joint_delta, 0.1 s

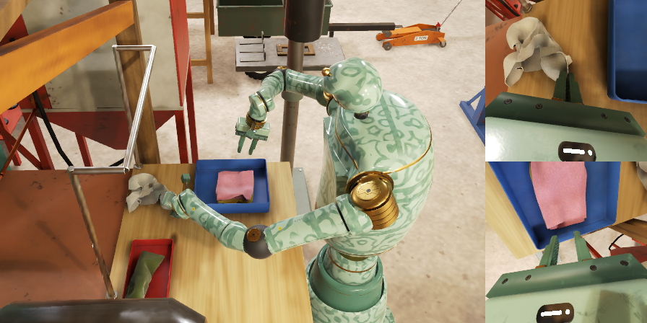R joints 66 56 -58 139 114 -128 29, 385 -223 138, 25 0 -97, 97 0 25, 30. L joints 72 8 -78 55 97 -46 -57, 631 -66 25, 31 -65 -69, -89 7 -46, 2. Torso joints 330. Base. Camera 403 1072 1235, 0 -75 -66, -100 1 0

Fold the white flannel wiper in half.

R497500500499497501498500 L507504490507505503506498 T501 B500500500
